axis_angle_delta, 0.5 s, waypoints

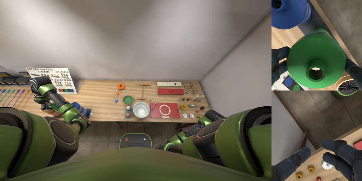R 193 -518 165, 1 0 -100, 48 88 1, 16, tips 0 -17 145, 12 16 147, -12 16 147. L 368 625 249, 0 0 -100, -74 68 0, 76, tips 0 47 145, 12 -46 147, -12 -47 147. Base. Camera 100 1 924, 50 0 -86, 0 -100 0

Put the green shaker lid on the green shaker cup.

right position: 0.0 0.0 0.0; thumb: 0.0 -0.1 0.1; index: 0.0 0.0 0.0; middle: 0.0 0.0 0.0
left position: -0.1 2.2 -2.9; rotation: 0.07 0.01 1.00 6.0; gripper: 6.1; thumb: 0.0 -1.7 -0.2; index: 0.0 1.6 -0.1; middle: 0.0 1.5 -0.1
base: 0.0 0.0 0.0
